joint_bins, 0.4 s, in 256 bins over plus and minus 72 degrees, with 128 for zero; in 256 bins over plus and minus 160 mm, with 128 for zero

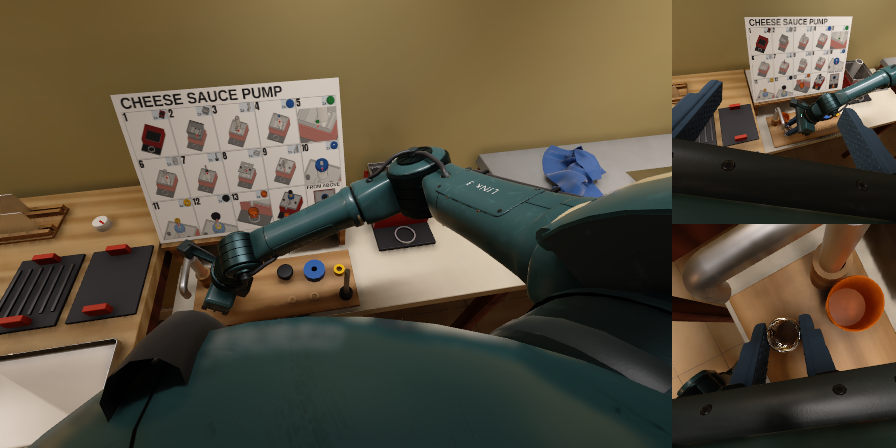R joints 62 11 -102 83 -131 45 28, 440 85 57, 25 40 -88, 86 -52 0, 29. L joints 14 52 58 142 -70 98 7, 291 295 532, 72 -56 -40, -63 -78 -6, 110. Torso joints 481. Base. Head -25 52. Camera 97 -32 641, 56 -26 -79, -42 -91 0

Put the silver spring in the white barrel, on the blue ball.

130 130 130 133 128 132 131 43 128 128 128 128 128 128 128 255 128 128 128 128 128 128
